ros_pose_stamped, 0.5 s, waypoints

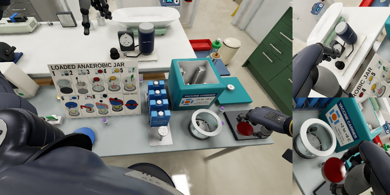R 446 -251 188, 16 -12 -98, 55 83 -1, 33, tips 15 14 124, 15 78 125, 7 45 64, -10 43 56, -22 41 51. L 447 357 455, 0 0 -100, -100 0 0, 96, tips 15 12 123, 21 -106 124, 4 -106 125, -13 -107 122, -28 -104 102. Base. Camera 115 30 652, 52 24 -82, 42 -91 0
right_pose: {position: {x: 0.4464, y: -0.2512, z: 0.1876}, orientation: {x: 0.287, y: 0.953, z: -0.033, w: 0.092}}
right_gripper: {position: 0.0330}
right_thumb: {thumb_x: 0.0148, thumb_y: 0.0137, thumb_z: 0.1241}
right_index: {index_x: 0.0151, index_y: 0.0785, index_z: 0.1252}
right_middle: {middle_x: 0.0066, middle_y: 0.0450, middle_z: 0.0638}
right_ring: {ring_x: -0.0101, ring_y: 0.0431, ring_z: 0.0565}
right_little: {little_x: -0.0217, little_y: 0.0411, little_z: 0.0514}
left_pose: {position: {x: 0.4467, y: 0.3573, z: 0.4546}, orientation: {x: -0.707, y: 0.707, z: 0.000, w: 0.000}}
left_gripper: {position: 0.0960}
left_thumb: {thumb_x: 0.0151, thumb_y: 0.0120, thumb_z: 0.1231}
left_index: {index_x: 0.0211, index_y: -0.1057, index_z: 0.1242}
left_middle: {middle_x: 0.0040, middle_y: -0.1062, middle_z: 0.1253}
left_ring: {ring_x: -0.0125, ring_y: -0.1069, ring_z: 0.1215}
left_little: {little_x: -0.0281, little_y: -0.1044, little_z: 0.1022}
base: {forward: 0.0000, left: 0.0000, turn_left: 0.000}

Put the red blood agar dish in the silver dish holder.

right_pose: {position: {x: 0.4729, y: -0.1682, z: 0.1565}, orientation: {x: 0.453, y: 0.883, z: -0.056, w: 0.106}}
right_gripper: {position: 0.0179}
right_thumb: {thumb_x: 0.0150, thumb_y: 0.0218, thumb_z: 0.1234}
right_index: {index_x: 0.0159, index_y: 0.0699, index_z: 0.1243}
right_ring: {ring_x: -0.0102, ring_y: 0.0434, ring_z: 0.0563}
right_little: {little_x: -0.0211, little_y: 0.0403, little_z: 0.0521}
left_pose: {position: {x: 0.4468, y: 0.3574, z: 0.4545}, orientation: {x: -0.707, y: 0.707, z: 0.000, w: 0.000}}
